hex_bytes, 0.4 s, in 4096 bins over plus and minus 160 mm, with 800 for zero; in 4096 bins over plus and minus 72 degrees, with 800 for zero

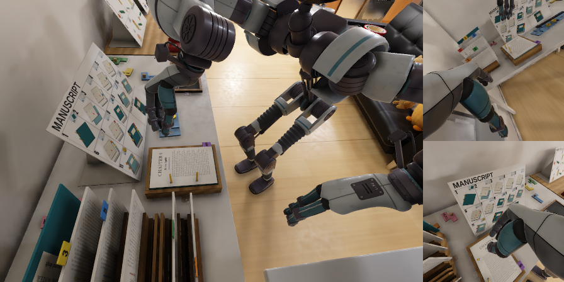R -101 390 364, -5 90 -43, -68 29 68, 16, tips 22 40 153, 30 76 155, 6 76 155. L 299 458 174, 0 100 0, 99 0 12, 119, tips 22 14 152, 30 -130 154, 6 -130 154. Base. Camera 614, 6 77 64, 100 -8 0

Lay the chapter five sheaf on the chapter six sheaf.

A6C64E7557587D5662DDD800800800800800800800800800800800800800800800000800800800800800800800800800800800800
